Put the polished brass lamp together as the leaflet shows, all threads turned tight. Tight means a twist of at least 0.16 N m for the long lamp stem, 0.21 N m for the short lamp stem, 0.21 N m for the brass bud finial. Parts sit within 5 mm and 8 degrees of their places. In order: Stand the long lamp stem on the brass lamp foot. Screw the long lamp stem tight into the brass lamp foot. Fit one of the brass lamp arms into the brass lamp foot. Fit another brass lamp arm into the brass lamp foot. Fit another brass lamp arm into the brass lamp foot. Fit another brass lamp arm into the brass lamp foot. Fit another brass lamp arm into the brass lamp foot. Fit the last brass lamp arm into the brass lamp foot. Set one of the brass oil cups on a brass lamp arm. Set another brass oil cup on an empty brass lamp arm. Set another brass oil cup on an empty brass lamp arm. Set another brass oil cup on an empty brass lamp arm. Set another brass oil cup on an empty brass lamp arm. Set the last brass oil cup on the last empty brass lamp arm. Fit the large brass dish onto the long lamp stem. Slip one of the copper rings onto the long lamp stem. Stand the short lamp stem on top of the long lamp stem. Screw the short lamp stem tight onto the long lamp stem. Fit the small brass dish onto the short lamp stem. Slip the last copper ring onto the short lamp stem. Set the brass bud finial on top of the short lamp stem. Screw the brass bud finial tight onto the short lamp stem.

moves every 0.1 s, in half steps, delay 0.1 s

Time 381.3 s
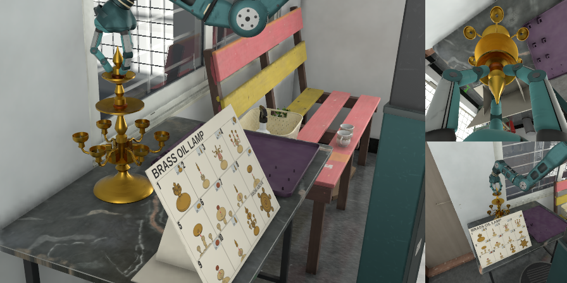C523 R446595578500600501599500513030t500477651i520512652m480512652e525561575

R501500502500472500500m495503501
R501502502499446498500
R500500500499416498500t500499500
R500500500500394500500
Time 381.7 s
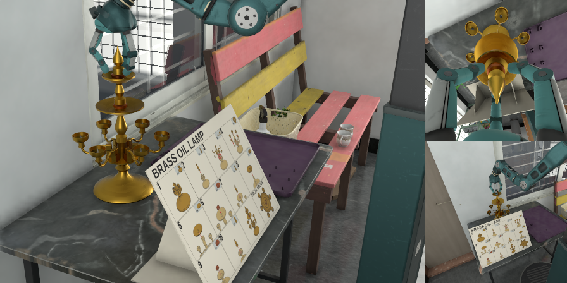C523 R446595578501600501594499533046t500470652i527516652m472516652e524560577

R499500503500384500500
R498500501500382500500
R498498501498392501500
R500498500497410499500
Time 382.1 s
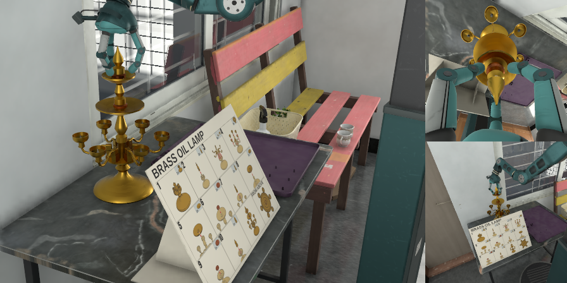C523 R446595578500600502539498592047t500469652i527516652m472516652e517551582

R500498500497446499500
hold
R502500499500498500500
hold
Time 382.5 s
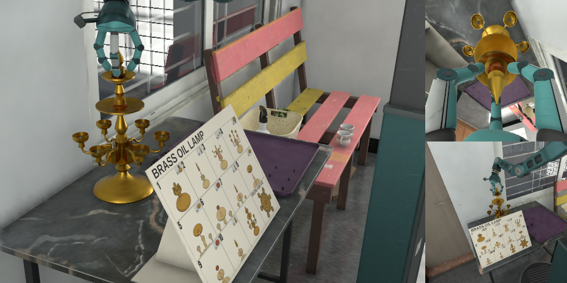C523 R446595578499600500497500600047t500469652i527516652m472516652e511543584

R500500500
hold
hold
Rt500502500i498499500m502499500
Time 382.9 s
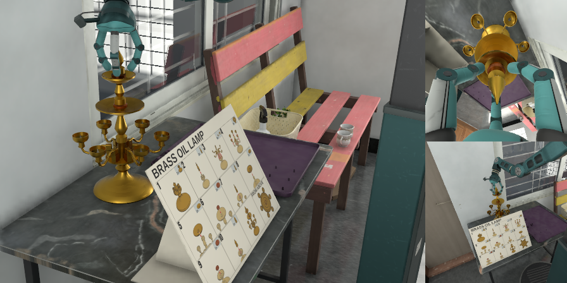C523 R446595578499600501497499600047t500469652i527516652m472516652e511543583

Rt500508500i493496500m507496500
R500500500500502500500t500511500i490494500m510494500
Rt500511500i490494500m510494500
Rt500504499i494497498m506497498
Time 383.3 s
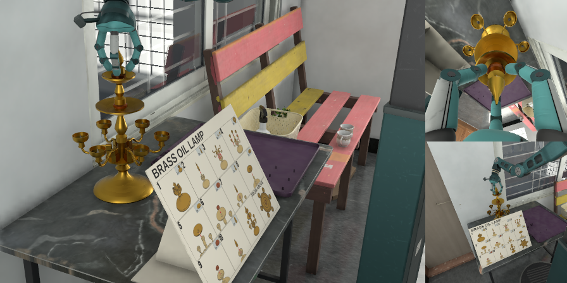C523 R446595578499600501497499600034t500476652i522513652m478513653e511543583

R500500500500502500500t500514493i482490490m518490489
R501500502t500525485i470482477m532482476
R501498502500506500500t500531480i464479469m537479469
R500496500500528500500
